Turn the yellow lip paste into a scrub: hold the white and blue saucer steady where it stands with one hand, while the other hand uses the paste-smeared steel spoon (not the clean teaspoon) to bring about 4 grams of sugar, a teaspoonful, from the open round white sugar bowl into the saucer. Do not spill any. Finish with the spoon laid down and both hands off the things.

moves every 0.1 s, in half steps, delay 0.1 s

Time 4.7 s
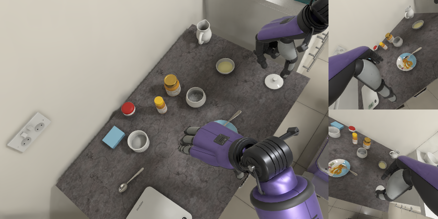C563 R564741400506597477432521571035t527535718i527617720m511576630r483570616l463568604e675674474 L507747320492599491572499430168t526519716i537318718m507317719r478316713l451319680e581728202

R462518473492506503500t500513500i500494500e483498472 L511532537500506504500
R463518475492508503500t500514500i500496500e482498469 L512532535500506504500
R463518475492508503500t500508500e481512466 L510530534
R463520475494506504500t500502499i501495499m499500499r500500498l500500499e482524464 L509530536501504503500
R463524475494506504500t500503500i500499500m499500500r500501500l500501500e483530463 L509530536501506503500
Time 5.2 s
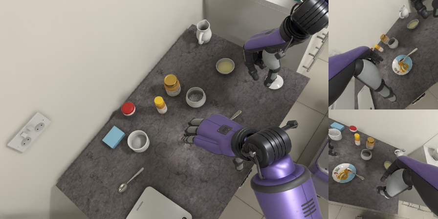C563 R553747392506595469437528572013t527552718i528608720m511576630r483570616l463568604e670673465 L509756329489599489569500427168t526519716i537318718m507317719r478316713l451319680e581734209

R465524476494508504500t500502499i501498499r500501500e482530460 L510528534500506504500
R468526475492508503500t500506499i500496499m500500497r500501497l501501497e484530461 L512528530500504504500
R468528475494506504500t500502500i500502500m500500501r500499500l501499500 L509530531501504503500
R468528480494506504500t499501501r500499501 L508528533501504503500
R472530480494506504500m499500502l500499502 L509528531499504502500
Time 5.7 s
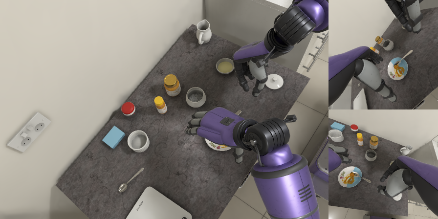C563 R543754386506592462441534573008t527556717i529605719m510576629r483570614l463568603e665678454 L510765339486598487566500425168t526519716i537318718m507317719r478316713l451319680e581739215

R473530482496506505500 L509526531500504504500
R477528484496506505500 L509526531500504504500
R479528483496504503500 L511526528501504503500
R481528484496504503500i500501500m499500500 L507522526499504502500
R484526488498504504500 L507518521499504502500
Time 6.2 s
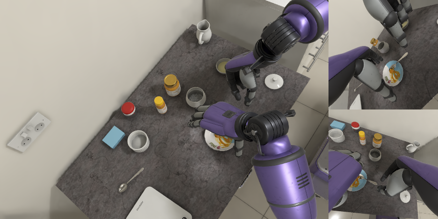C563 R536763381506590457444539573009t526556718i529607720m509576630r483570616l463568604e662683445 L512773347483598486563500423168t526519716i537318718m507317719r478316713l451319680e581743222

R486524489498504504500i501501500m499500500 L505510512
R487524489498504504500m498500499
R491520491498504504500i501501500m499500499 L503498499
R495516493i501501501
R497508496499502502500i501502501m499499500
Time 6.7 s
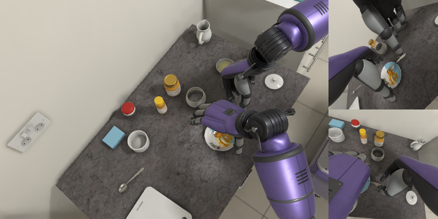C563 R532770378504589454446540574009t526556718i531606719m508577630r483570616l463568604e661687439 L512775350482597486562500422168t526519716i537318718m507317719r478316713l451319680e581745224

R501502498i501501500
Ri501501500 L501498498
Ri501501500m499500499
hold
hold
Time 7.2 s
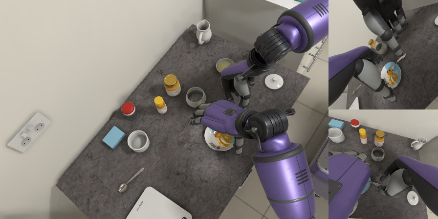C563 R531770378503589454446541574009t526556718i533606720m507577630r483570616l463568604e660688438 L512775350482597486562500422168t526519716i537318718m507317719r478316713l451319680e581745224

Rm499500500
R505496498i500501500 L504496497
Ri501501500
Rm499499500
Ri501501500m498499500 L501498498
hold
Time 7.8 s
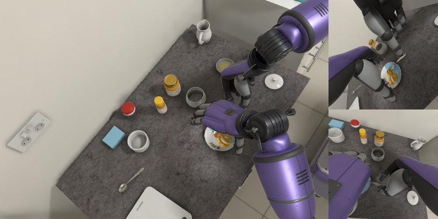C563 R532770377503589454446540574009t526556718i534606720m506577631r483570616l463568604e661688439 L513775350482597486562500422168t526519716i537318718m507317719r478316713l451319680e581745224

Ri501501500 L501504498t500495501i500505501m500505500r500505500l500503502
R504504497m499500499 L502522501t500489501i500512501m500512500r500512500l500509505
R504512495500502500500m498500499e496506480 L502542501t500488501i500514501m500512500r500512500
R505522494i501502501 L501540498t500487500i500511500m500512500r500512500l501507504
R505522494 L501522498t500488500i500511500m500512500r500512500l501509504
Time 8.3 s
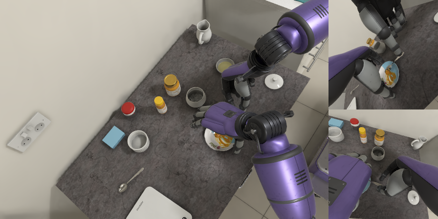C563 R532773377503589454447541574009t526556718i536606719m504577631r483570616l463568604e661688438 L513781350483597485562499422151t527507718i537331720m507329719r478328713l451328685e583746224

R507520495i500502500 L503504499t500487500i500511500m500512500r500512500l501510504
R507518495 Lt500487500i500511500m500512500r500512500l500511504
R504518495502502501500 Lt500499500i500497500m500512500r500512500l500512503
R504518495 L501498498t500497500i500501500m500499500r500504500l499505501
R506512496 Lt500493501i500502500m500499500l499494498
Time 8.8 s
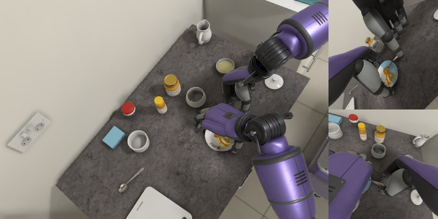C563 R532779376503589454447540575009t526556718i537606719m503577630r483570616l462568604e661692437 L512783350482597486562500422132t527498717i537338719m507343719r478347713l454351693e584747223

R506508496 Lt500488501i500506500m500499500
Lm500502500l498490497
R504500497 Lm500503500
hold
hold
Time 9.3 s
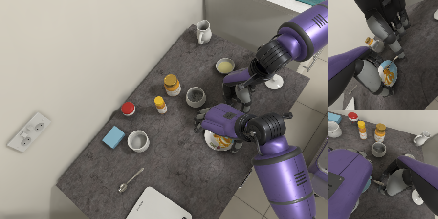C563 R533781375503589454447540575010t526556718i537606719m503577630r483570616l462568604e661693437 L512783350482597486562500422130t526496717i537338719m507341719r478346713l453347692e584747223

hold
hold
hold
R502498496t500506499i498499500
R502498492
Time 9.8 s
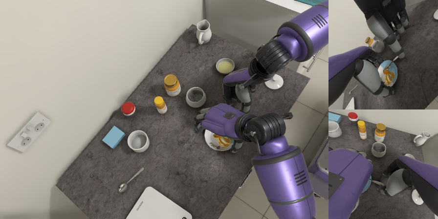C563 R533781375503589454447540575009t526556718i536606719m503577630r483570616l462568604e661693437 L512783350482597486562500422130t526496717i537338719m507341719r478346713l453347692e584747223

R504498493t500506500i499499500
R504498495t500504500i499499500
Ri500499500
Rt500504500
Rt500504500i500498500
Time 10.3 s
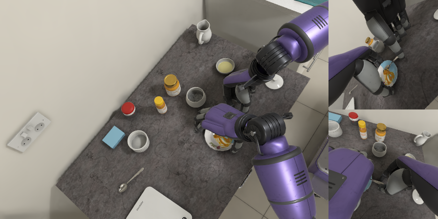C563 R533781374503589454447540575001t526564717i536605719m503576630r483570616l462568604e661693436 L512783350482597486562500422130t526496717i537338719m507341719r478346713l453347692e584747223

Rt500504500i499498500
Rt500504500
Rt500504500i499497500
Rt500504500i498497500m501500500
Rt500504500i497497500m502500500
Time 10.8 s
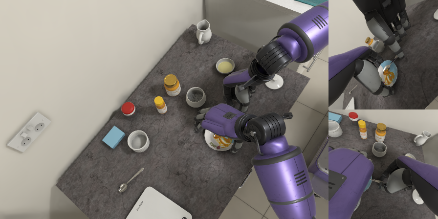C563 R533781374503589454447540575000t527570718i536604720m503576630r483570616l462568604e661693436 L512783350482597486562500422130t526496717i537338719m507341719r478346713l453347692e584747223

Ri496496500m503500500
Ri497496500m503500500
Ri498495500m503500500
Ri498495500
Ri498499499m502500500
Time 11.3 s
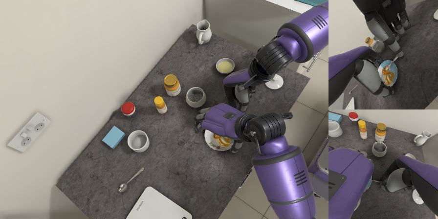C563 R533781374503589454447540575000t527572718i532598720m508576630r483570616l462568604e661693436 L512783350482597486562500422130t526496717i537338719m507341719r478346713l453347692e584747223

Rt500507497i499494497m501500498r500501498l501501498
Rt501514495i501488495m501499494r500500495l501501495
Rt502518494i502483494r500500495
Rm501500494r500500495l501501496
Rm501500494r500501495l501501496
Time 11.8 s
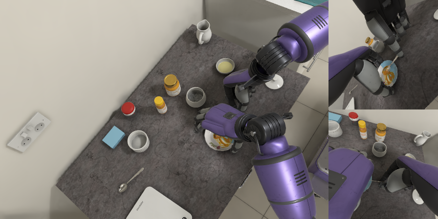C563 R533781374503589454447540575000t526575717i530596719m510575624r483570611l463569600e661693436 L512783350482597486562500422130t526496717i537338719m507341719r478346713l453347692e584747223

Rt502515494i501484494m501500494r500501495l501501496
Rm501500495r500501495l501501496
Rm501500495r499501495l500501496
Rm500500495r499501495l500501496
Rt502516495m500500495r499501495l500501496
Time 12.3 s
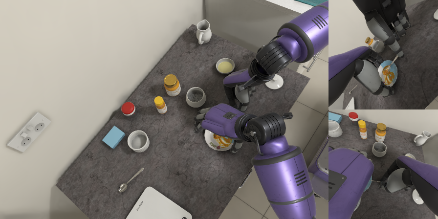C563 R533781374503589454447540575000t525574717i529596719m511576616r483571603l463571593e661693436 L512783350482597486562500422130t526496717i537338719m507341719r478346713l453347692e584747223

Rm500501496r500502496l500501497
hold
R504496500498500499500m500502497r500503498l500501498
R511488501495506496500
R521478502491512491500
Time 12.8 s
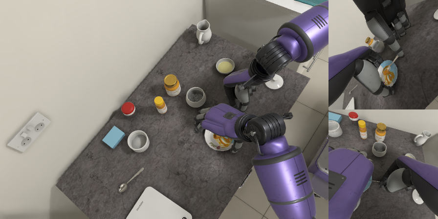C563 R533781374503589454448541575000t525574717i528596719m512578611r483574598l461573589e661693436 L512783350482597486562500422130t526496717i537338719m507341719r478346713l453347692e584747223

R530468501486516489500e498494504
R538464505481520484500e497486510
R538464505477522482500e499478515
R535468506478522481500e501474512
R530468506478522481500e499480506
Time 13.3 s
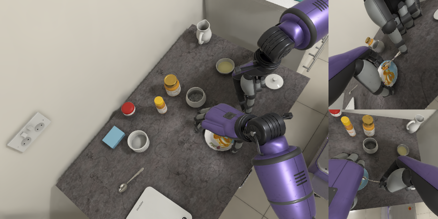C563 R541772375502580440468557576000t525574717i528596719m512578610r483574598l461573589e663690444 L512783350483597486562500422130t526496717i537338719m507341719r478346713l453347692e584747223

R530470506478522481500e500492504
R528470507477522482500e501494507
R524472510477522482500t501516494r499501499e503490508 Lt501491501i499506501
R522472511477522482500e502498505
R519474511477522482500e504500506
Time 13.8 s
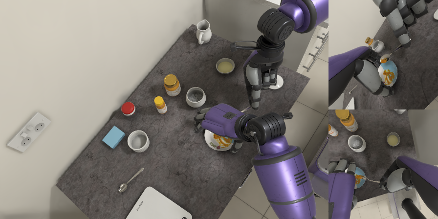C563 R548764376496567426495574567000t525575717i528596719m512578610r483575598l461573589e666685454 L512783350482597486562500422130t526496718i537338719m507341719r478346713l453347692e584747223

R517474511477522484500e501500507
R514474509477522484500e505506507
R512474508476522486500e504514506
R507476508476522486500e505512504
R502478505477522489500e505508504
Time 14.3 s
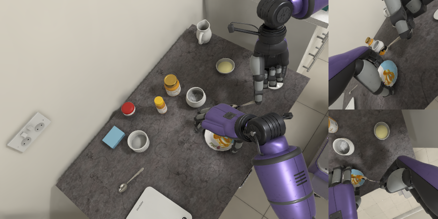C563 R551757377485551415520585548000t525575717i528596719m512578610r482575597l461573589e670685463 L512783350483597486562500422130t526496718i537338719m507341719r478346713l453347692e584747223

R500480504477524489500e503516504
R497484501477524489500e504526500
R494486499477524489500e506522501
R489488495476524490500e503518499
R486490491475524492500e502526496
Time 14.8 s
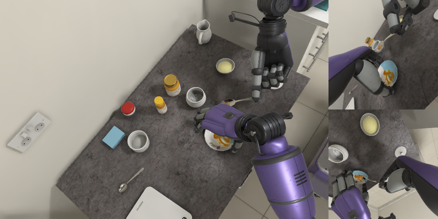C563 R548752378469535412538590522000t525575717i528596719m512578610r482575597l461573589e674687470 L512783350482597486562500422130t526496718i536338719m507341719r478346713l453347692e584747223

R484490492475524492500t500515494
R480488495476524490500
R478488496476524490500
R476488495476526490500
R475486497478526491500
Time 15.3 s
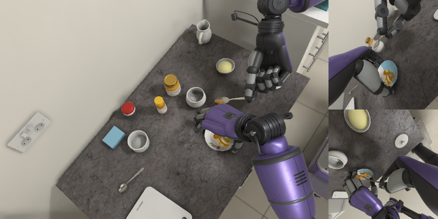C563 R541749376451520415548587492000t524574716i528596719m512578610r482575597l461573589e677693472 L512783350482597486562500422130t526496718i536338719m507341719r478346713l453347692e584747223

R471484499478526491500
R468484502476526490500
R467488504476526490500
R466488506478526491500
R463486507478526491500
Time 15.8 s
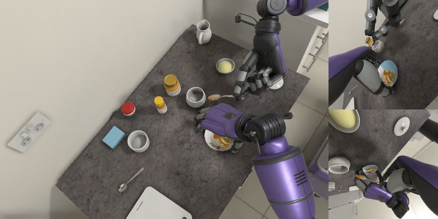C563 R531745377433509426552577462000t524574716i528596719m512578610r482575597l461573589e679701471 L512783350482597486562500422130t526496718i536338719m507341719r478346713l453347692e584747223

R462486506477526489500e490522471
R460488509477526489500e488518470
R459488511478526489500e485512471
R458490513478526491500e484506474
R463492513481522493500e483498476
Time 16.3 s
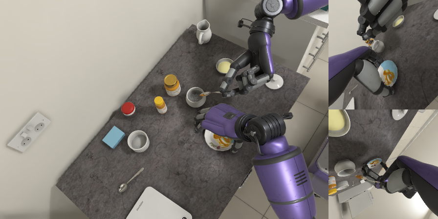C563 R518742381418505443548560436000t524574716i528596719m512578610r482575597l461573589e678705469 L512783350482597486562500422130t526496718i536338719m507341719r478346713l453347692e584747223

R472494511487516494500e484494474
R486494506495510497500e486498478
Rt499516495i503484494m500501500e488502479
Lt499491501i500507501m501503500
hold
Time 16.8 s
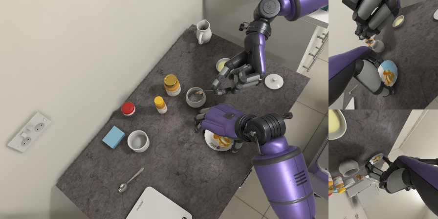C563 R512741383413504451544552426000t524574717i529596719m512579610r482575597l461573589e677702468 L512783350483597486562500422130t527496718i536338719m507341719r478346713l453347692e584747223

R502498501500500500500
R497504501497500496500
R493512501496502494500e474498458
R488520501496502489500
R485522504495502487500
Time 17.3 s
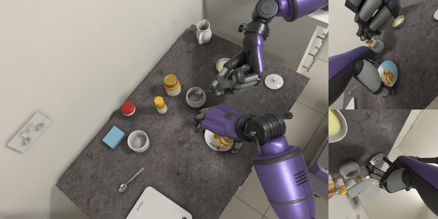C563 R511743384413506451545549425000t524575717i529596719m512579610r482575597l461573589e676702467 L512783350482597486562500422130t525496718i537339720m507341719r478346713l453347692e584747223

R486526506493502483500
R488526507492502485500 Lt502491500
R490524506492502485500
R493520505493504488500
R499518502497504492500
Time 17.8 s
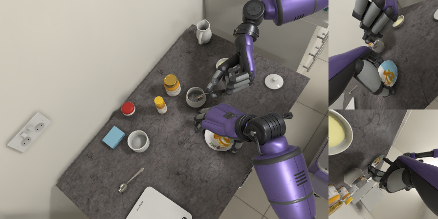C563 R506751386415514450552535422000t524575717i529596719m512579610r482575597l461573589e669701452 L512783350482597486562500422130t526496717i537339720m508341719r478346713l453347692e584747223

R505518498
R508512497
R508508497502502501500
R510504498504500502500
R512502495507498504500
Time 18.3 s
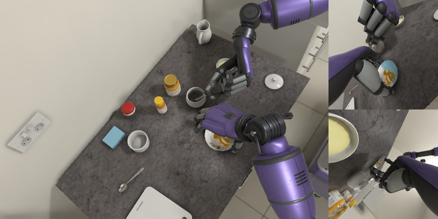C563 R505756387415516450552533422000t523575717i529596719m512579610r482575597l461573589e666702445 L512783350482597486562500422130t527496717i537339720m508341719r478346713l453347692e584747223

R512502495513498506500
R513502495514498507500
R513504495514498509500
R510506498514498509500
R510508498515498510500
